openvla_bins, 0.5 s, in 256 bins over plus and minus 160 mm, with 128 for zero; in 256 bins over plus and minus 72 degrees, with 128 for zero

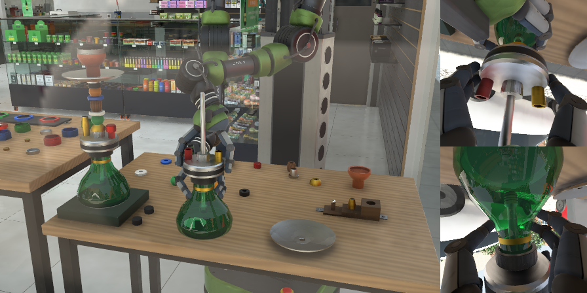R -43 119 1171, 20 71 -67, 97 -8 21, 62, tips 0 -39 145, 12 45 146, -12 34 146. L -42 44 1143, -16 98 -12, 98 13 -17, 109, tips 0 64 145, 12 -62 147, -12 -63 146. Base. Camera 1277, 0 -95 -31

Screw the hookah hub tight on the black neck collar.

128 128 128 128 128 128 95 128 128 128 128 128 128 128 128 128 127 128 128 128 104 119 222 128 128 128 128 128 128 128 128 128 128 128 128
